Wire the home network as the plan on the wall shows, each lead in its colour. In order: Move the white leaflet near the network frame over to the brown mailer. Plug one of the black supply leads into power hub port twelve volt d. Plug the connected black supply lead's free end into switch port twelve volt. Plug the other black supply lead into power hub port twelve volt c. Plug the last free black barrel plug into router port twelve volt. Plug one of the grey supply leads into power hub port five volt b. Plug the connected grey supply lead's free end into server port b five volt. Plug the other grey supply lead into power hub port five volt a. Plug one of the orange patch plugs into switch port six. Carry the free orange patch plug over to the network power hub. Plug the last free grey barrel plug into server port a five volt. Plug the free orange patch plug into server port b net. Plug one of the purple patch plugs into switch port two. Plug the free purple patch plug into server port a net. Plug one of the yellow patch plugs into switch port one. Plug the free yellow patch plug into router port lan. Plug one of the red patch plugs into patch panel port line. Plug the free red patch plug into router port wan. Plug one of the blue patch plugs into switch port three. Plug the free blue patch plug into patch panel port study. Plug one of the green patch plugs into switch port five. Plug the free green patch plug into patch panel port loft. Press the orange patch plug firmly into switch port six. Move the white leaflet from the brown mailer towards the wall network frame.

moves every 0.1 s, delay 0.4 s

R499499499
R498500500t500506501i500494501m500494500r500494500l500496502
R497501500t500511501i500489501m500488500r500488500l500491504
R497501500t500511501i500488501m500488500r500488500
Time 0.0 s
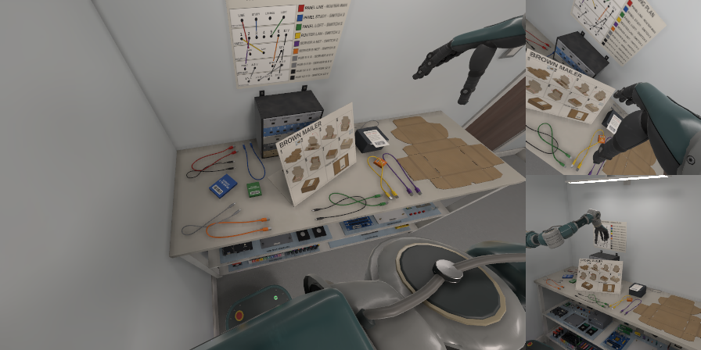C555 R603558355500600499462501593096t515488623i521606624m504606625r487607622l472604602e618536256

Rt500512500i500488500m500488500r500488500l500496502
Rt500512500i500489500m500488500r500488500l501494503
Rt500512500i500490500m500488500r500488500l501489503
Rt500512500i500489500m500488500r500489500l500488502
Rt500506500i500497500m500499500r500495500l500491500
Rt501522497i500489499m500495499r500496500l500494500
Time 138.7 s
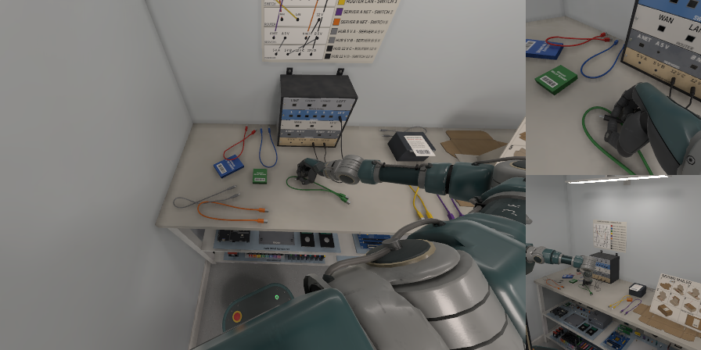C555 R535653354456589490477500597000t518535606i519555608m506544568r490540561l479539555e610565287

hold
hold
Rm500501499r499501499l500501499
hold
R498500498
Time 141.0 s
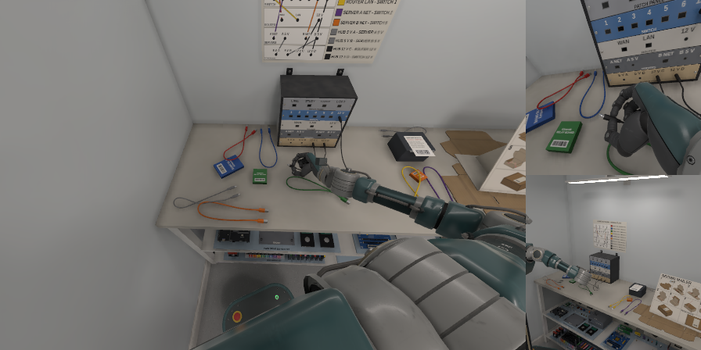C555 R526642360425562522524495597000t518536607i520555608m507546562r490543555l478542551e611584271

R500489505505516510500
R501489505503517507500e467535479
R503488504501518504500e471527487
R505488504498519500500e473522494
R506486504497519499500e473520500
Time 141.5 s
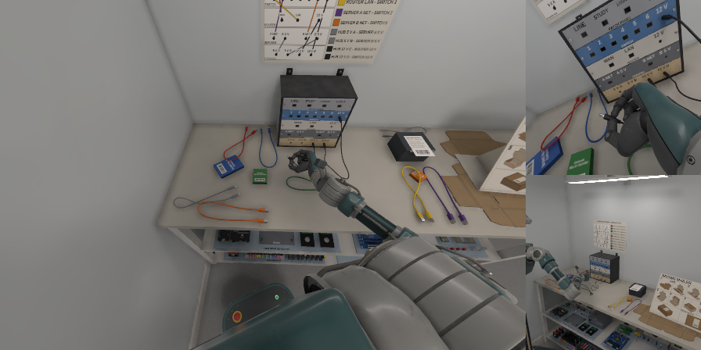C555 R525636364422543546549495587000t518536606i519555608m507545563r490543555l478542551e599607255

R507486504497519498500t502510494i502490494e473519504
R510485505496520499500e473517508
R513483506496520499500e473515513
R514482507496520499500t502513493i495489493e472513517
R514483507496520499500t503515491i495488491e472512520
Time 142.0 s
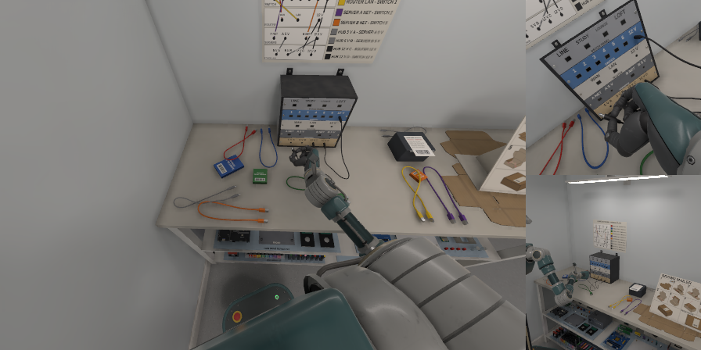C555 R528629368440541568575498567000t518536606i520555608m507545563r490543555l478542551e584621249

R514482507496520499500t504517490i497486490
R514483507496520499500t505518489i501484489
R514482506496520500500t504520487i503483487
R513483505495519500500
R510487503495516500500t503518488i504484488e479500527
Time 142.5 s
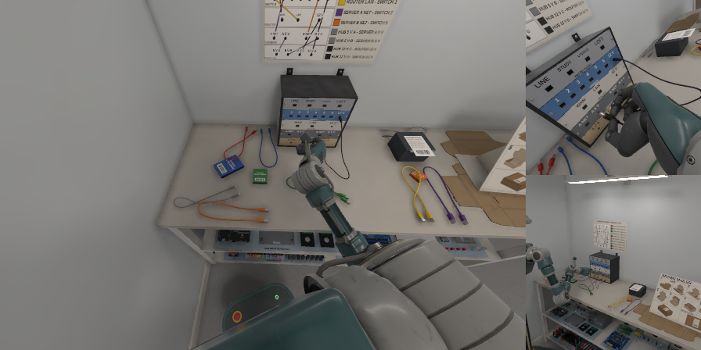C555 R537621372467547582593501537000t517536606i521554608m507545563r490543555l478542551e570629256

R507492501496513500500t502515491i503487491m500500499e485498521
R504494499497511500500
R503494499497511500500t502510494i502491494m500501499
R506494499494512500500t502509495i502492495
R510494498491513501500e478496522
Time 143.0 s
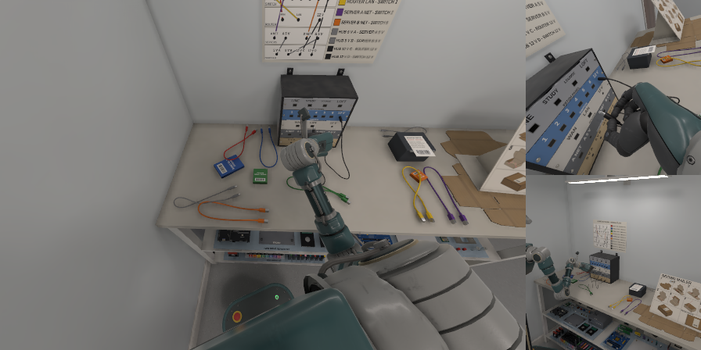C555 R544614375494554584600502506000t518536606i519554608m507545563r490543555l478542551e556631270

R512495498489509503500t501509495m500500501e482496518
R511498498489502504500e486497512
R512500497489498504500e488498507
R512501497489497504500e492498508
R511503497490498505500
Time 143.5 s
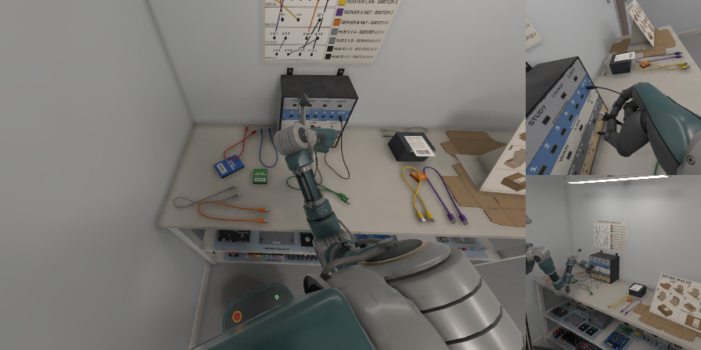C555 R549612375510563577599502485000t519536607i520554608m507546562r490543555l478542551e547630279

R511506497490498505500
R512508496490498506500
R511508495490497506500
R509507495490497506500
R508507495490498506500e497495508
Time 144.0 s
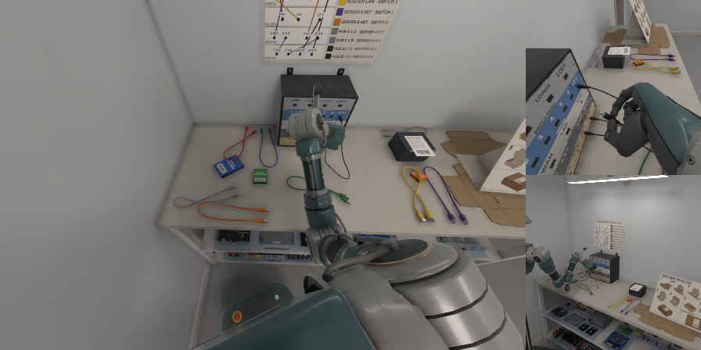C555 R555613374502577564599508487000t518536607i520554608m507546563r490543555l478542551e542628284

R508506496490498506500e490495509
R508507496490498507500e492495510
R510510498490498507500
R513513501490498507500
R514514506492499505500
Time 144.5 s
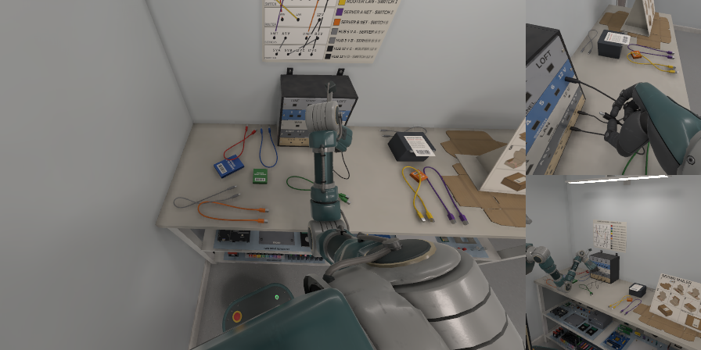C555 R560618371491587549598516489000t518536607i520554608m507546563r490543555l478542551e543627287

R512513510495500502500e497494510
R509510511498501500500t500510495i500490494e492495509
R505507510499501500500t501511494i501489493e491496508
R503504505i501490494e496497505
Rt501511494
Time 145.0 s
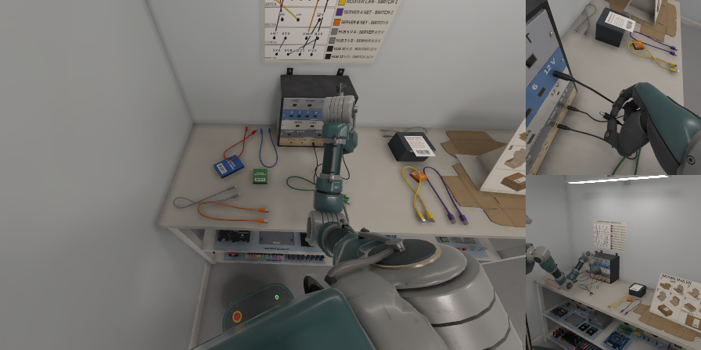C555 R565625372480592534596525489000t518536607i520554608m507546563r490543555l478542551e542624292

hold
hold
hold
hold
R499499499
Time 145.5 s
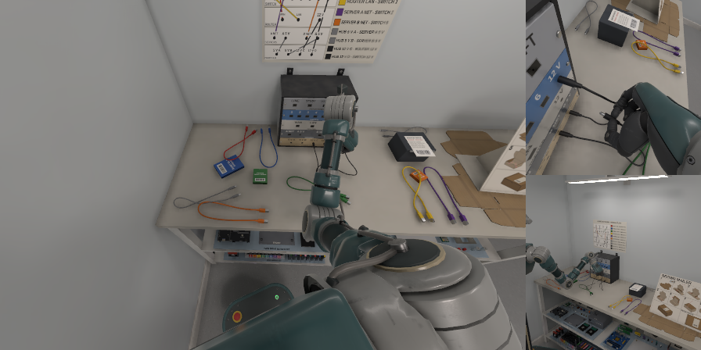C555 R568627376480593532596525487000t518536607i519554608m507546563r490543555l478542551e539622295

R500498500
hold
R500499499
hold
hold
hold
